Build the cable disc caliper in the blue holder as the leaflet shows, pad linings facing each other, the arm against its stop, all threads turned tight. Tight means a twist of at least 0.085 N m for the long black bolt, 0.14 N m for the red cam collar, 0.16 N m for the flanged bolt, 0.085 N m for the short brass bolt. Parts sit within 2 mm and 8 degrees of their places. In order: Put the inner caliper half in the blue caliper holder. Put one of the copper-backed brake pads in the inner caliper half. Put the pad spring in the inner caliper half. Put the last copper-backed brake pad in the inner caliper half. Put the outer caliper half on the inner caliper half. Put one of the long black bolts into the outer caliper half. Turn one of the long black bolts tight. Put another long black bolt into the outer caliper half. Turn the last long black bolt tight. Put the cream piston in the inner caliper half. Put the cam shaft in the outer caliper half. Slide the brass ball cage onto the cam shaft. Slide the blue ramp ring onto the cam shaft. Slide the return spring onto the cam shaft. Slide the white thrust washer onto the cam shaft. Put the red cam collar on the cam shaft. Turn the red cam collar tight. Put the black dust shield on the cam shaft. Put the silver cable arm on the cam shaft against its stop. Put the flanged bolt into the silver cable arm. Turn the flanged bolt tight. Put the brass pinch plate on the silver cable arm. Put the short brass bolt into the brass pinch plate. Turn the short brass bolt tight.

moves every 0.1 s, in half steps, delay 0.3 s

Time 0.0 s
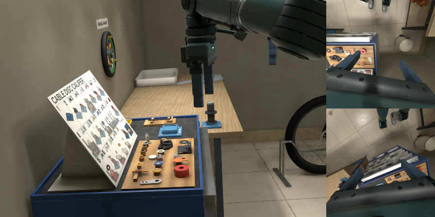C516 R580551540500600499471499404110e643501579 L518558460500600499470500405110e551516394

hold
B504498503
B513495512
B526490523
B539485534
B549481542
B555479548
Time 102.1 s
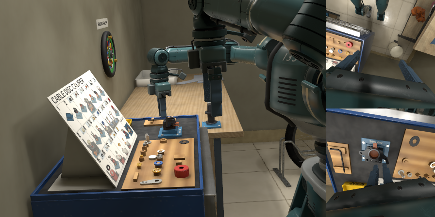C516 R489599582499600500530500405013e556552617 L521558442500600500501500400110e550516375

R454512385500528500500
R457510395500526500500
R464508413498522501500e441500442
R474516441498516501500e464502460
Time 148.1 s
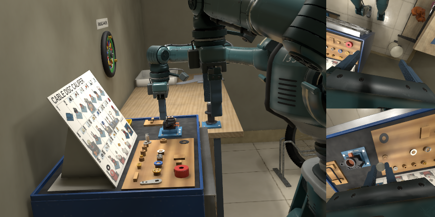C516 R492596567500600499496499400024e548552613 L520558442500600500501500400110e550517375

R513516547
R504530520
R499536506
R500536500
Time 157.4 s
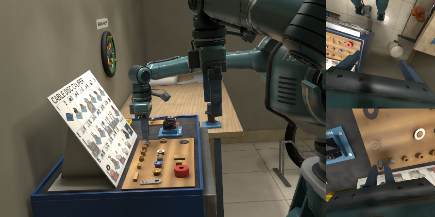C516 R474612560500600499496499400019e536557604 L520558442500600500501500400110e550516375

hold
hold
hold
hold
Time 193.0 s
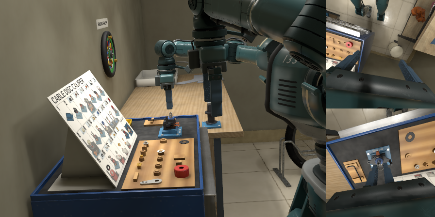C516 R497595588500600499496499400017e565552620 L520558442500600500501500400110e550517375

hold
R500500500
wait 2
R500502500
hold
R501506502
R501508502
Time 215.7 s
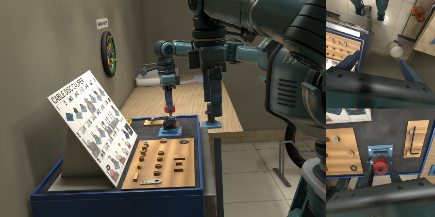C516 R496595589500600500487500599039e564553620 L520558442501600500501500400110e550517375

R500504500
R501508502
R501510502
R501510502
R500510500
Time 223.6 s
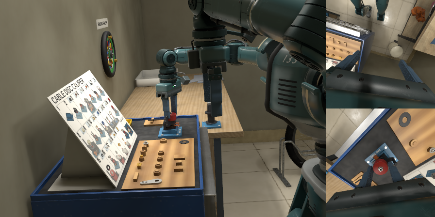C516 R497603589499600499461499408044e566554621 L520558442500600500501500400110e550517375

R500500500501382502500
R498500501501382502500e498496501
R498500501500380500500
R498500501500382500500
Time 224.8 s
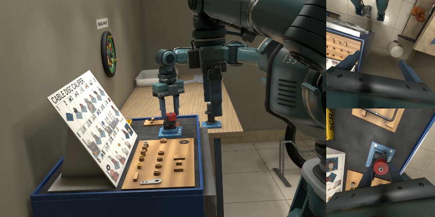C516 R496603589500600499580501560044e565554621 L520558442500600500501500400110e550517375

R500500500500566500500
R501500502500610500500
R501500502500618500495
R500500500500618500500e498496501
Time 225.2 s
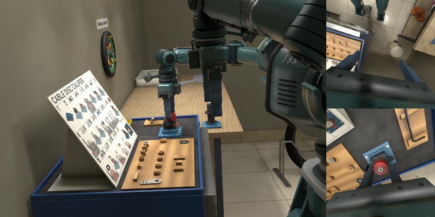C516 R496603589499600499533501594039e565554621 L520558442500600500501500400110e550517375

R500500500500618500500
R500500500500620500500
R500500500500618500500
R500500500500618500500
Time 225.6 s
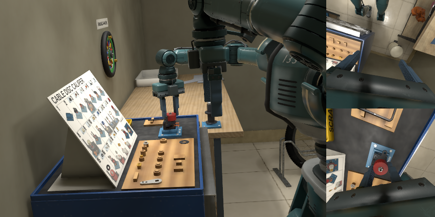C516 R496603589499600500592501539039e566554621 L520558442500600500501500400110e550517375

R500500500500618500500
R500500500500618500500e503494503
R500500500500618500500
R500500500500618500500
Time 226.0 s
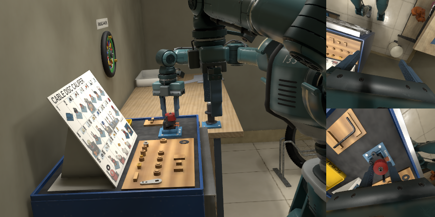C516 R497603589500600499589500454039e566554621 L520558442500600500501500400110e550517375

R500500500500618500500
R502500499501618502500
R500500500501620502500
R500500500500618500500
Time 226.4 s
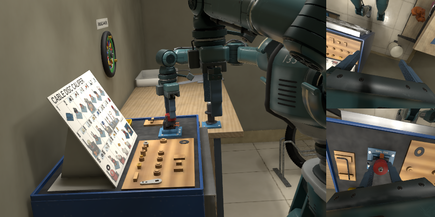C516 R497603589500600499522499402039e566554621 L520558442500600500501500400110e550517375

R500500500500618500500
R500500500500618500500e498494501
R500500500500618500500
R500500500500620500500
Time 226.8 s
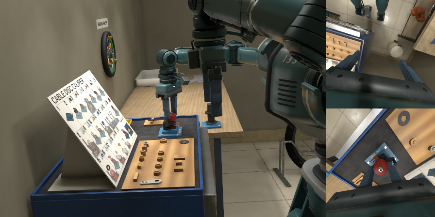C516 R497603589499600499439499421039e566555621 L520558442500600500501500400110e550517375

R500500500500618500500
R499500498500618500500
R499500498500610500500
R500500500500570500500
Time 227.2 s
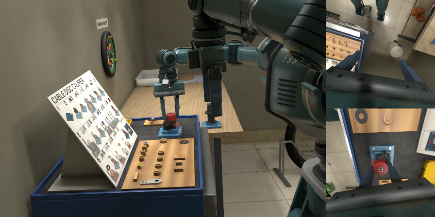C516 R497603589499600500400499496039e566554621 L520558442500600500501500400110e550517375

hold
hold
hold
R500500500500452500510
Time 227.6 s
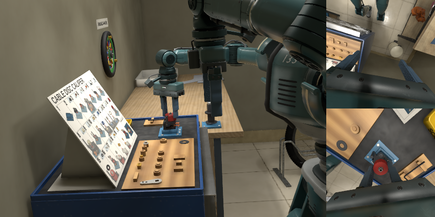C516 R496603589499600500422500563039e565555621 L520558442500600500501500400110e550517375

R502500499500404500505
R502500499500384500500e501494502
R501500502500382500500
R500500500500380500500
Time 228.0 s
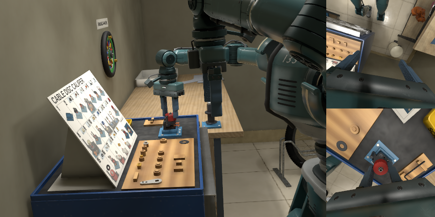C516 R496603589499600499416500554043e565555621 L520558442500600500501500400110e550517375

R501500502500382500500
R501500502500382500500
R501500502500382500500
R500500500500382500500
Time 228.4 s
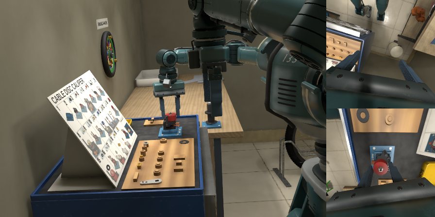C516 R497603589499600500404499471044e566554621 L520558442500600500501500400110e550516375

R500500500500382500500
R498500501500382500500e498494501
R498500501500382500500
R498500501500382500500
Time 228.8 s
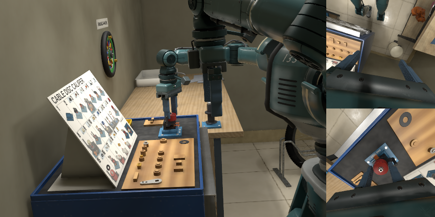C516 R497603589499600499461499408044e566555621 L520558442500600500501500400110e550516375

R501500502502382499500
R500500500500382500500
R497500500500382500500
R498500501501382502500
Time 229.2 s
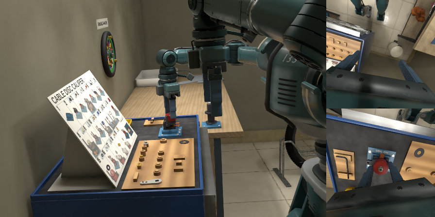C516 R497603589499600499545499411044e566554621 L520558442500600500501500400110e550516375

R500500500500382500500
R500500500500382500500e498496501
R499500498500382500500
R499500498500382500500
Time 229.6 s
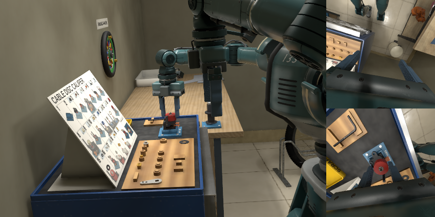C516 R496603589499600499597501477044e566555621 L520558442500600500501500400110e550516375

R499500498500380500500
R500500500500382500500
R500500500500390500500
R499500498500432500500
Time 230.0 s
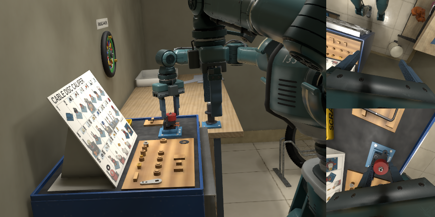C516 R496603589500600499580501560044e565554621 L520558442500600500501500400110e550517375

R500500500500474500500
hold
hold
R500500500500550500490e501494502
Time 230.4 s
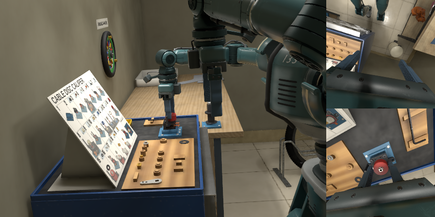C516 R496603589500600499520501598044e565555621 L520558442500600500501500400110e550517375

R500500500500598500500
R500500500500616500500
R500500500500618500500
R500500500500618500500
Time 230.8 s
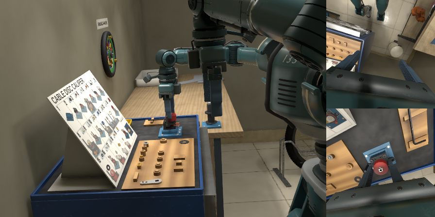C516 R496603589500600499530501595043e565554621 L520558442500600500501500400110e550516375

R500500500500618500494
R500500500500618500500e501496502
R500500500500618500500
R500500500500618500500
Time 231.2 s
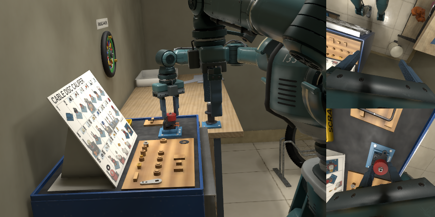C516 R496603589500600499592501538039e566555621 L520558442500600500501500400110e550516375

R500500500500618500500
R500500500500618500500
R500500500500618500500
R500500500500618500500e501496502
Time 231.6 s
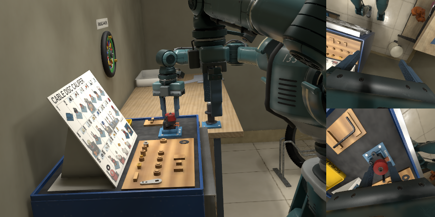C516 R497603589500600499589500454039e566554621 L520558442500600500501500400110e550516375

R500500500500620500500
R500500500500618500500
R500500500500618500500
R500500500500618500500
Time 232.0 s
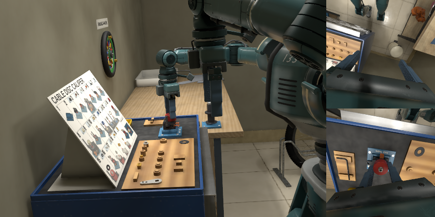C516 R497603589500600499522499402039e566554621 L520558442500600500501500400110e550516375

R500500500500618500500
R500500500500618500500e498496501
R499500498500618500500
R500500500500618500500
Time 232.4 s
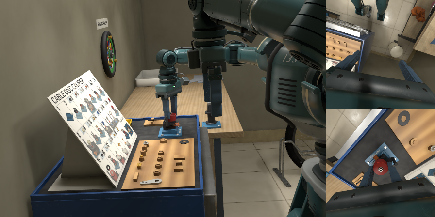C516 R497603589499600499439499421039e566555621 L520558442500600500501500400110e550516375

R500500500500612500500
R500500500500586500500
R500498500500556500500
R500498500500544500500
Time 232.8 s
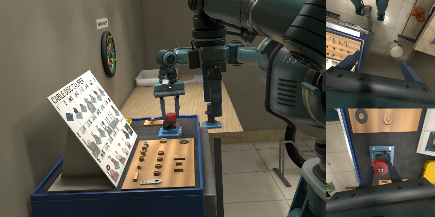C516 R496603589499600499400499495039e566554621 L520558442500600500501500400110e550516375

R500498500500540500500
R500498500500538500500
R500498500500536500500
R500498500500524500500
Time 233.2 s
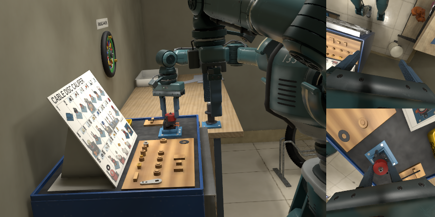C516 R496603589499600499410500544039e566555621 L520558442500600500501500400110e550516375

hold
hold
hold
hold
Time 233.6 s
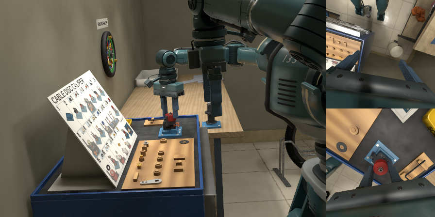C516 R496603589499600499424500564039e566555621 L520558442500600500501500400110e550516375

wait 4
R500496500500456500510e498492501
R502498499500412500505
R502498499500396500500
R501502502500394500500
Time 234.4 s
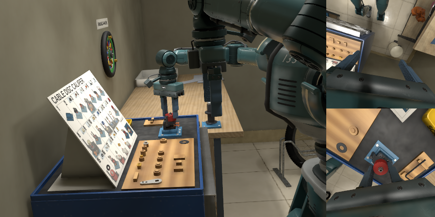C516 R496603589499600499421500562039e566555621 L520558442500600500501500400110e550516375

R501500502500394500500
R501500502500396500500
R500500500500394500500
R500500500500392500500
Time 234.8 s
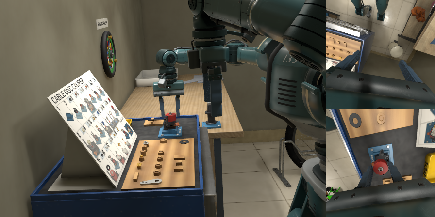C516 R496603589499600499401499490044e566554621 L520558442500600500501500400110e550516375

R501500502500394500500
R501502502500394500500e501494502
R501500502500392500500
R500500500501392502500
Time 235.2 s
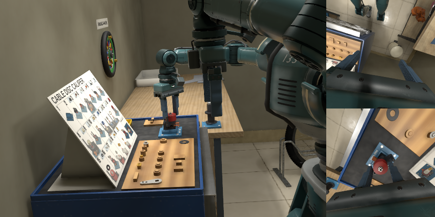C516 R497603589499600499436499423044e566555621 L520558442500600500501500400110e550516375

R498500501500394500500
R498500501500394500500
R498500501500394500500
R500500500500402500500
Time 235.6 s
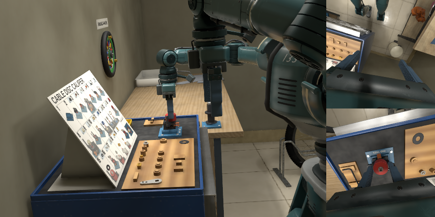C516 R497603589499600499510499401044e566554621 L520558442500600500501500400110e550516375

R500500500500436500500
hold
hold
hold
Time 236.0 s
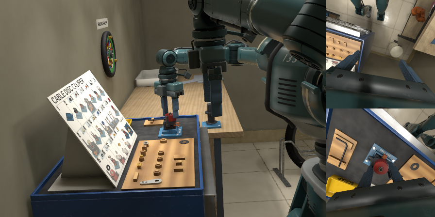C516 R497603589500600499574500432044e566554621 L520558442500600500501500400110e550516375

hold
hold
R500502500
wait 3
R500500500500498500490
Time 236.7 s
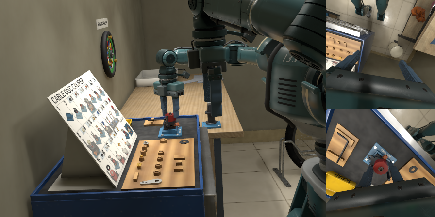C516 R496603589499600499576500435044e566555621 L520558442500600500501500400110e550516375

hold
hold
hold
R500500500500510500494
R500500500500524500500
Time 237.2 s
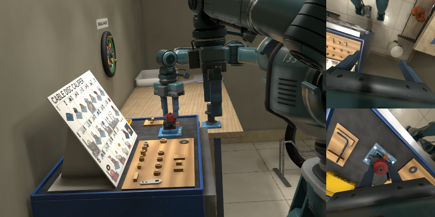C516 R497603589499600499577500436040e566555621 L520558442500600500501500400110e550516375

R500500500500538500500
R500500500500550500500
R500500500500556500500e500494503
R500500500500558500500
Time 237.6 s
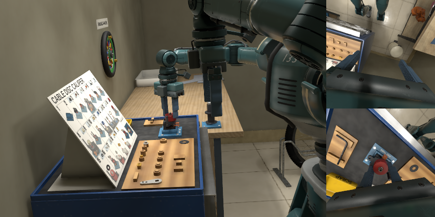C516 R497603589499600499571500430039e566555621 L520558442500600500501500400110e550516375

R500500500500558500500
R500500500500558500500
R500500500500558500500
R500500500500558500500
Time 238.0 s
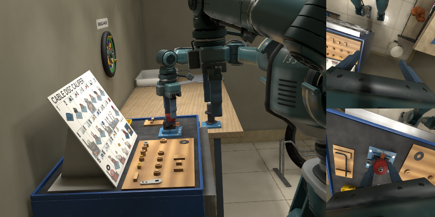C516 R497603589499600499539500408039e566554621 L520559442500600500501500400110e550517375

R500500500500558500500
R502500499500556500500
R502500499500556500500
R500500500500558500500
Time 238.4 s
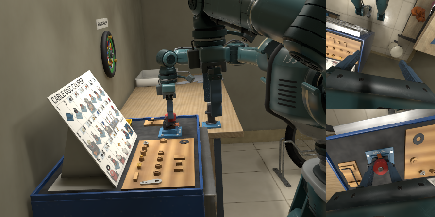C516 R497603589499600499496499400039e566554621 L520558442500600500501500400110e550517375

R500500500500558500500
R500500500500558500500
R500500500500558500500
R500500500500558500500e498494501
